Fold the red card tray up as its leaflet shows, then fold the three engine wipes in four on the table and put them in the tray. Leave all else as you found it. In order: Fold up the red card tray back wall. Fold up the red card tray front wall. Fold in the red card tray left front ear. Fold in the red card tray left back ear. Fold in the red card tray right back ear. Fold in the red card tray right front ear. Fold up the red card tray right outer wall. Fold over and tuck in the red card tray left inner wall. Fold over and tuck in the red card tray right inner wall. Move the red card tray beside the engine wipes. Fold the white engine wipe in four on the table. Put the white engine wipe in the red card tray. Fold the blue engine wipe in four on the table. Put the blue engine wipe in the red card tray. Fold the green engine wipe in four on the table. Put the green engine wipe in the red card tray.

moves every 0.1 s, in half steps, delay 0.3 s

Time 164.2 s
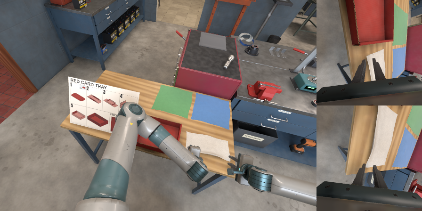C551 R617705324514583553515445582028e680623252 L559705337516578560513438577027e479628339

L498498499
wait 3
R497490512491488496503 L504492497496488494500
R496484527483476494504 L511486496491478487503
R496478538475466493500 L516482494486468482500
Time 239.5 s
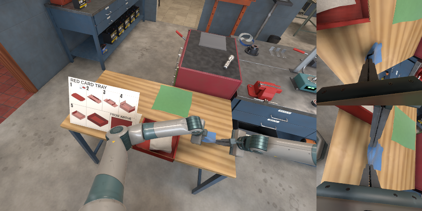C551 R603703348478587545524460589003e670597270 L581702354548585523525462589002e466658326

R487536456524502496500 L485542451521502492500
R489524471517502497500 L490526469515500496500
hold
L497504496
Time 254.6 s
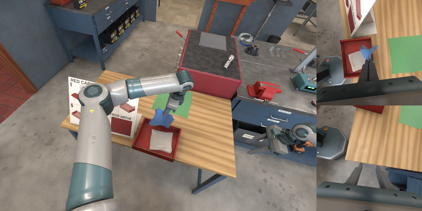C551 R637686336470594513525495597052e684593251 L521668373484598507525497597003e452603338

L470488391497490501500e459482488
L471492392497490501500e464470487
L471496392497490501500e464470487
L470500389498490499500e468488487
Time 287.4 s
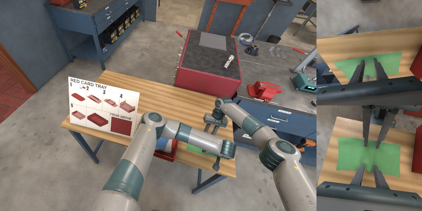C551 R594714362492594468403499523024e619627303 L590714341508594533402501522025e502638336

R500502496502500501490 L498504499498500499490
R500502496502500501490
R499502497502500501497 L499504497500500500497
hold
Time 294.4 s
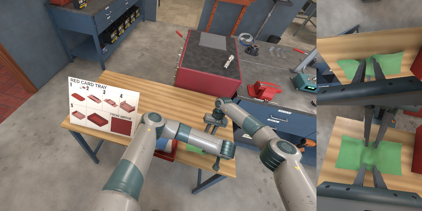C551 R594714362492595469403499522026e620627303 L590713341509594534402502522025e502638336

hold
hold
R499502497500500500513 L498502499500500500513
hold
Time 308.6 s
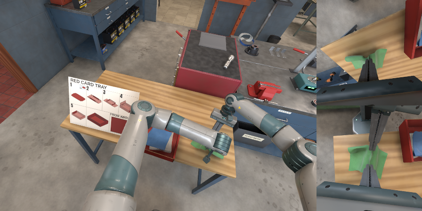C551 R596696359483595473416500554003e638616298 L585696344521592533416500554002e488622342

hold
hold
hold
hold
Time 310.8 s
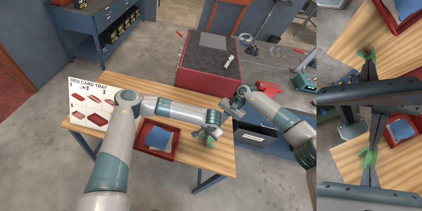C551 R598683367473595481442500582003e640611297 L582683356532592522442501582002e475613344

R501496531503542499500 L491496557503542499500
R502496529502542501500 L492496556503542499500
R501498527502542501500 L492498554502542501500
R500498524500542500500 L493498552502542501500
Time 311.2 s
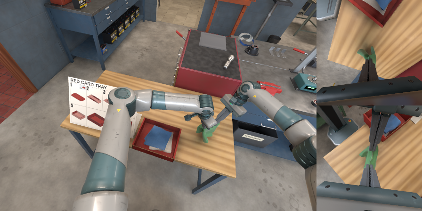C551 R598682373470595488465500594003e639610298 L580682367537592513464501593002e471612344

R499498522500542500500 L495500548500542500500
R497498516500542500500 L497500545500542500500
R497498512502542501500 L497500540500542500500
R497500505502542501500 L500500533503542499500
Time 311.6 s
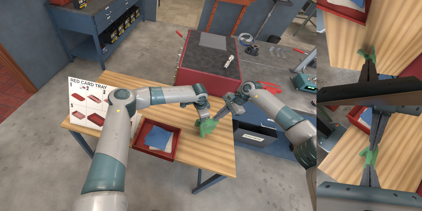C551 R598682378468595496489500599003e640610297 L579681377539592504489501599002e474614344

R497502501502540501500 L501502527503540499500
R497502496500528500500e509496495 L501502516503528499500
L499500506502514501500
hold
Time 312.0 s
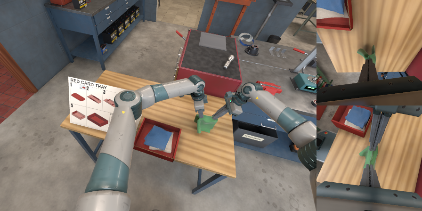C551 R598682381468595505514500599003e644610295 L579682384539592494514501599002e480617344

R497498496500502500500
R499498497
L498498499
hold
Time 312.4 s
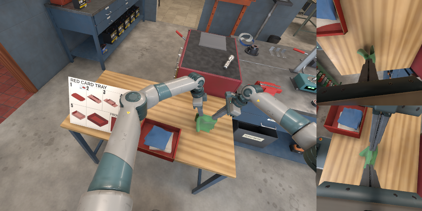C551 R597683381469595508523500597003e645609294 L579682386538592491523500597002e483616343

hold
hold
R502496496
hold
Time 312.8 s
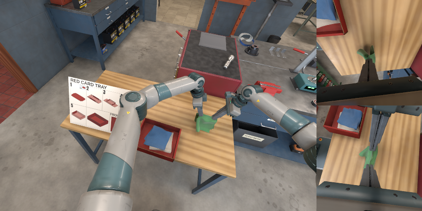C551 R597683381468595508523500597003e645609294 L579682386538592491523500597002e483616343

hold
hold
hold
hold
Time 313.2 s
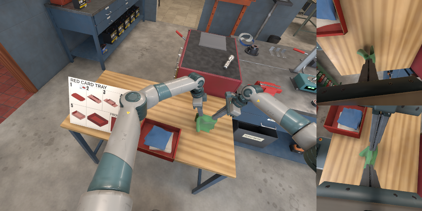C551 R598682381468595508523500597003e645609294 L579682386538592491523500597002e483616343

hold
hold
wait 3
R495494478 L492492479
R490488456 L487488456
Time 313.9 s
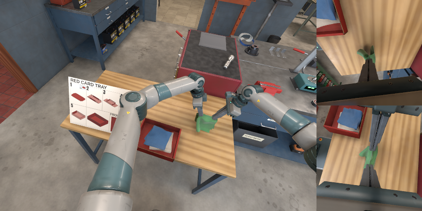C551 R598682381468595508523500597003e645609294 L579682386538592491523500597002e483616343

R482484425 L479484426
R475484402 L475484402
R470488384 L470488386e430496498
R467492376 L467492376e431494496
R467496372 L467496374e436498494
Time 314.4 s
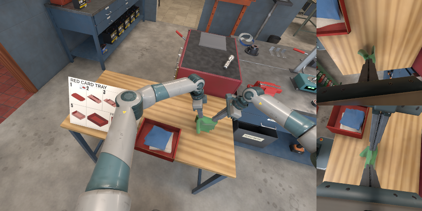C551 R596681373469595508524499597003e654607289 L577681378538592491523500597002e474616344

R467500372 L467500372e443502493
R468504379 L468504379e452504493
R470508389 L470510389
R476514409 L476514409
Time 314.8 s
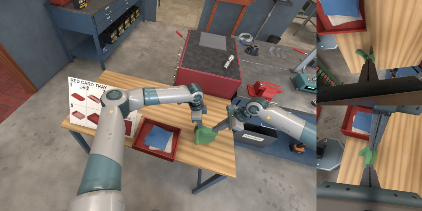C551 R590680353469595509524499597003e665605279 L572680358539592492523499597002e462615343

R483518437 L484520435
R497528483493500501500 L495528482495502502500
R508536526489500504500 L506536525490500502500
R516540560487500505500 L514542560488500503500
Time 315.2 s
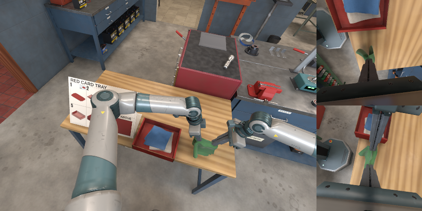C551 R586682335469595509524499597003e670605274 L567681341538592492523499597002e456616342

R520542576488500503500 L518544575488500503500
R520544580488500503500 L519544582488500503500
R520546580488500503500e438534552 L519546582488500503500
R521550578488502503500 L520550580487500505500
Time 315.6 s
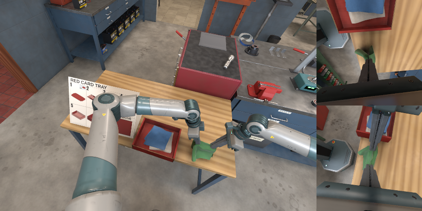C551 R587688340467594502523506597003e666610278 L569688345537592486523506597002e461621342

R522554576488502501500 L520554576487500505500
R521556572488502501500 L518556570489500504500e588526497
R520556567488500501500 L518556566489498504500
R517552559488500501500 L514552560489498504500
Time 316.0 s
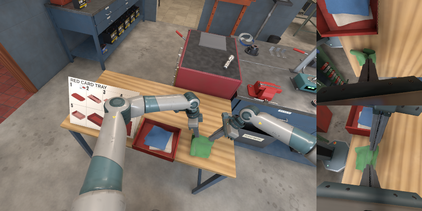C551 R591696354464593494523515596003e655617287 L572696359535591477523515596002e472626342

R513550552489500499500 L513550552489498504500
R511544543491500500500 L510542544492500503500
R509536533491500500500 L506536534494500504500
R505522518 L502522519
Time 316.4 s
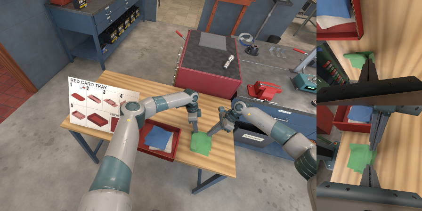C551 R594706366462592487522523595003e640624295 L575706371533589470523523595002e487631340

L500512504
R502502496 L498502499
hold
hold
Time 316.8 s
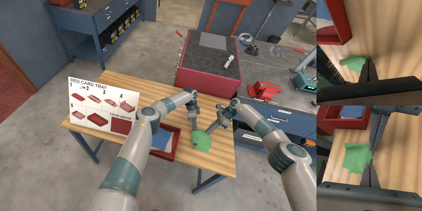C551 R595712372461590482522528593003e625628301 L577712377532588466522528593002e499633338

hold
R502482496504500497500 L498480499504500500500
R503462499508500497500 L499460502507500499500
R503436504513500495500 L497434505512500497500
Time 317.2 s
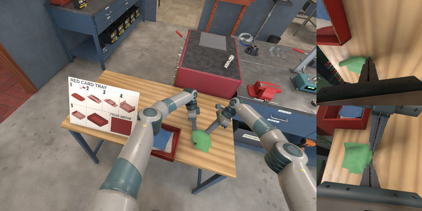C551 R595712372461591482522528594003e625628301 L577712377532589466522527594002e499633337

R499420506515500496500 L497420507515500496500
R497410512520500496500 L493410514518500495500e452452517
R491408518520500496500 L491408520520500494500e457448517
R491410524520500494500 L488410525520500494500e460448514
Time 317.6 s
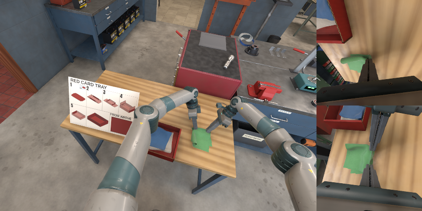C551 R596706373463592487523523595003e634622298 L577706378533590471522523595002e491629340

R486412529518500495500 L486414529518500495500e468450512
R487420532518502495500 L485420533518500495500
R486428533517500497500 L486428535515500496500
R490438531514500498500 L489440532512500497500
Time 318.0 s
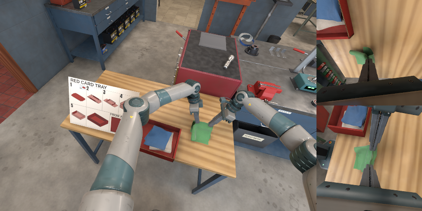C551 R594691376466594497523511597003e641613297 L576691381536592482523511597002e482620343

R493454523510500498500 L491456524510500498500
R496486505508500497500 L494488504507500499500
R497518483508500497500 L494518484507500499500
R498540462508500497500 L498540462508500497500
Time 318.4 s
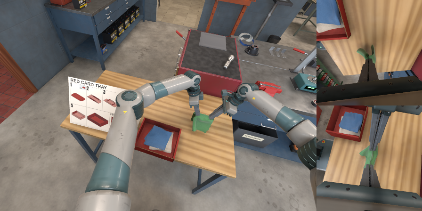C551 R592680382468594506523502597003e640607297 L574679387538592489523502597002e479614344

R500548445510500498500 L499548446511500496500
R502550430512500497500e568514455 L499550431515500496500e453524496
R503548422515500496500 L501548423515500496500
R502532439512500497500 L502532439512502497500
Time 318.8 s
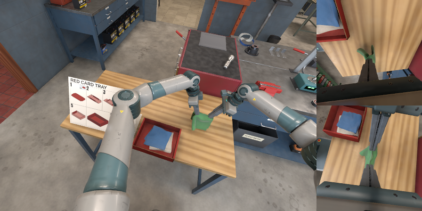C551 R592682380470595510523497597003e647608294 L573682385539592494523497597002e473617344

hold
R500506487
R500502496
hold
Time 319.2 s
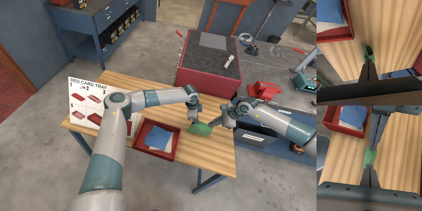C551 R592690369472594518523488597003e657609286 L573690374541591501523489597002e466619343

hold
hold
hold
hold
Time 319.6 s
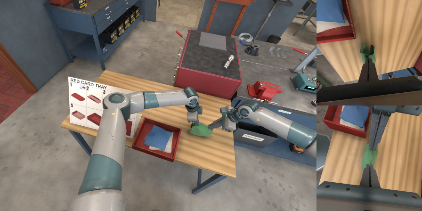C551 R592691369471594518523489597003e657609286 L573690374541591501523489597002e466619343

hold
hold
R495502469504500500500 L495504469505500498500
R491510440510500498500 L489510439510500498500
R486518416515500496500 L486520416515500496500
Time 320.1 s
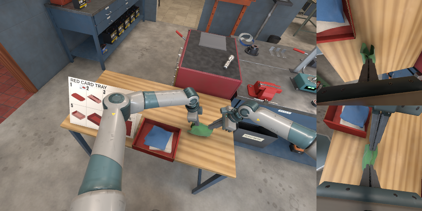C551 R592691369471594518523488597003e657609286 L573690374541591501523489597002e466619343

R485524409515500496500 L485524409515500496500
R486534412515500496500 L485536414515500496500e467524491
R485544418515500496500 L485544418515500496500e474532490
R485552424515500496500 L485552424516500494500e477540487
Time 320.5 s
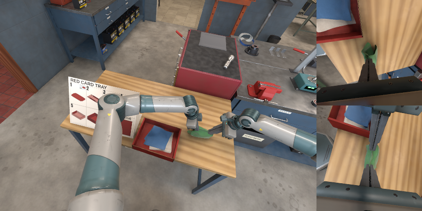C551 R590693357474593525523481595003e664609280 L572693362543590508523481596002e460621342

R485554429517500497500 L485554429518500495500e483550485
R484554435517498497500 L486554436515500496500
R488552441515498496500 L489550444515500496500
R489546453512500497500 L491544454512500497500
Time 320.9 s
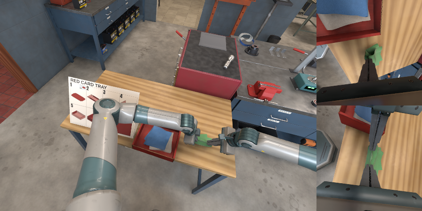C551 R588702344476591534523471593003e670615274 L569702349545588516522471593002e455627340

R491538463510500498500 L492538461510500498500
R493524477 L494524475
R497510488503500499500
hold
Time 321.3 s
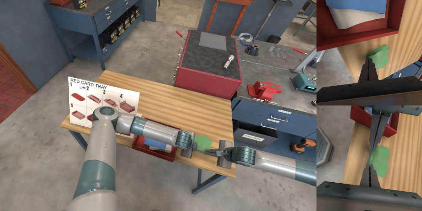C551 R586710336477588541522464591003e672624269 L568710341547585523521464591002e454636337

hold
L498498499
hold
hold
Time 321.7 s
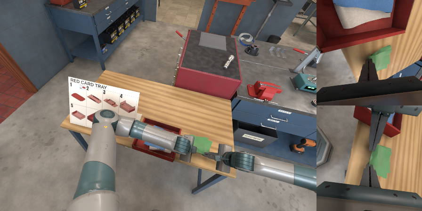C551 R586712335477588542522462590003e672626268 L567712339547585524521463590002e453638336

R499496502500500500511e497490507 L500496504501500498512
R501494507500500500521 L500494509503500499522
R501490512 L501490512
R501488507 L501488507500500500500
R496486489495500502500 L499486488495500502500
R492482470488500503504 L493484468488500503504
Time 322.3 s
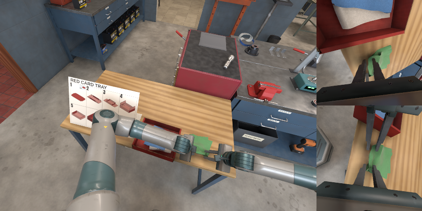C551 R586711335478588542522462590024e672624269 L567711340547585524521462590024e453637336

R488472455480500504500 L489474453482500505500
R485464451478500505500 L485466451477500507500
R488470464 L490470464482500505500
R494484480490498502500
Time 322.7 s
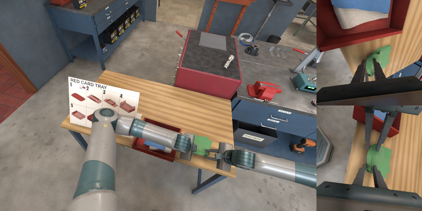C551 R585709333476589538522467592028e672621269 L567709338546586521521466592028e453635337

hold
L500498496
R498498499500500500500 L499498497
hold
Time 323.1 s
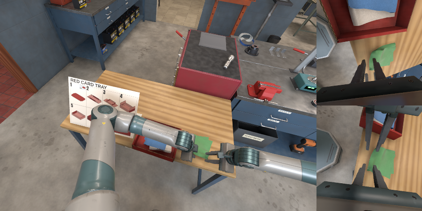C551 R584705328474592530522475594028e673618270 L565705333544589513522475594028e453632338

hold
R529482496497502501504 L502490496498502504503
R556466493495502502507e531462466 L503480495498504510505
R580454495492504503500e542446453 L507474499499502517500
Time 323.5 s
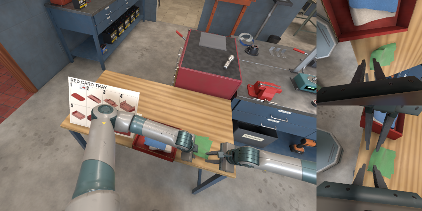C551 R584705328474592530522476594028e673618270 L565705333544589513522476594028e453632338

R585454493489502504504e542448449 L512474503498498523503
R588456501489502504500 L517480510497494530500
R588462506490502502503 L520484514497494534503
R589468513490502502500 L523490517498494537500
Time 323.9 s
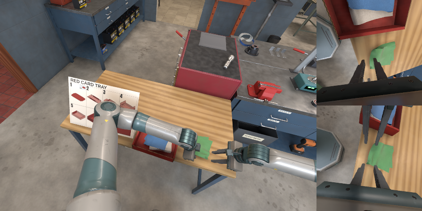C551 R595699327473593527524480595039e679610263 L566702333537592511525479594036e459627340

R589472518492500503504 L522494519498494537503
R589472522492500503500 L523500517498494537500
R589474522493500501503 L523504517498496537500
R589476522491500500500 L523508517499496535500
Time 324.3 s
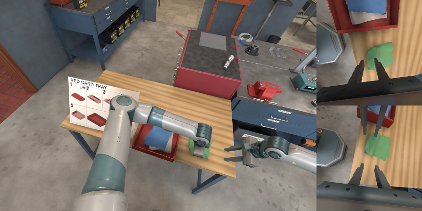C551 R610693329472594521525486596046e684606254 L570700336517598511525485596042e476620343

R589476522491500500503 L521510516501498531500
R589474522493500501500 L516512512501498527500e589492484
R584476519493500501500 L514512509501498522503
R558482514 L507508503499498515500
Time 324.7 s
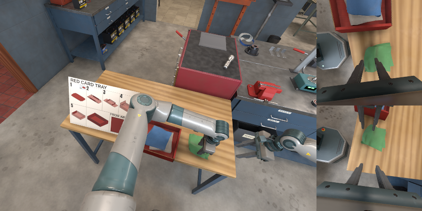C551 R626689333470594516525491596052e686604250 L575701339495599509525492596042e495618342

L502502501
hold
hold
hold
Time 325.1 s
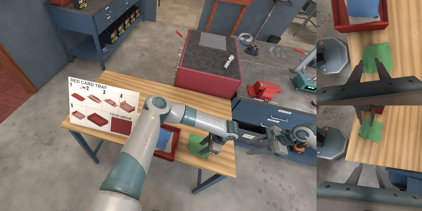C551 R638686336469594513525495597052e687604249 L577703340484598509525495597045e504617340

R499498497
hold
hold
hold
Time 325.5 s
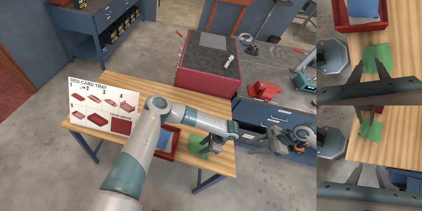C551 R638686336470594513525494597052e687604249 L577703340484598509525495597045e504617340

hold
hold
hold
R496498500
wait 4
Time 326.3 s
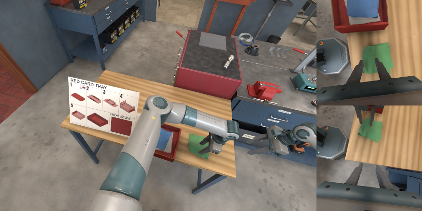C551 R638686336470594513525494597052e687604249 L577703340485598509525495597045e504617340

L496514489500504500500
L493530481500508500500
L491540476499512502500
L492540479497512501500
L494534484
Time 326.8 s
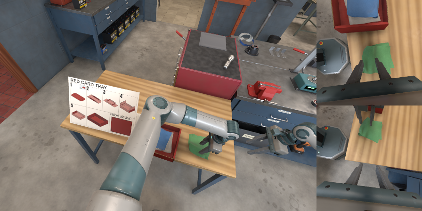C551 R638686336470594513525494597052e687604249 L577704340485598509526495596045e504618339

L496528489
L496522494
L497516496
L498510499
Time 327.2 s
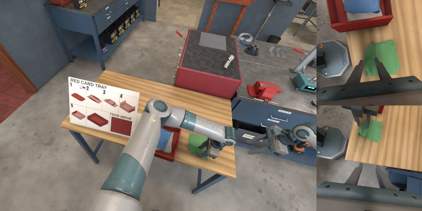C551 R638686336470594513525494597052e687604249 L576711337484598509532496595045e504622339

L498506499
hold
L498502499500500500497
hold
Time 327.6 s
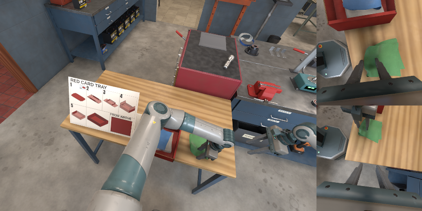C551 R638686336470594513525494597052e687604249 L576714336485598509532496595045e505624338

L496502498500500500500
hold
hold
hold
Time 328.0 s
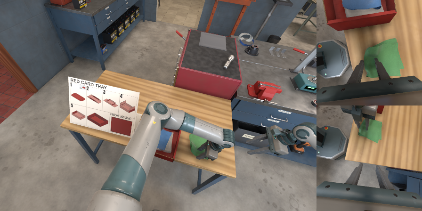C551 R638686336470594513525494597052e687604249 L576714336485598509532496595042e505624338

L496502498500500500503
hold
hold
L496502498500500500493
